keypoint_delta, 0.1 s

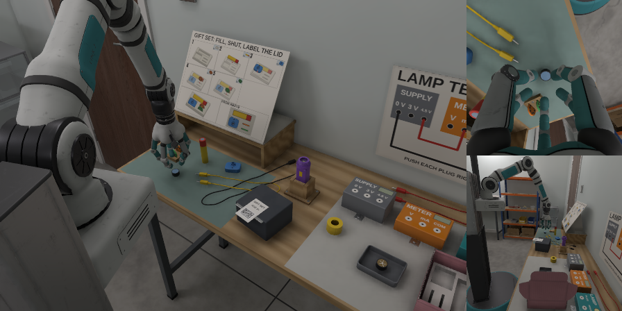R -242 731 991, 0 100 0, -83 0 56, 45, tips 0 -31 146, 30 -10 146, 18 25 146, -18 25 146, -30 -9 146. Camera 1601, -4 59 80, 100 6 0

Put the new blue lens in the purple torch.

R499509500496500502504500497t500501500i501500500m500499500r500500500l500500500
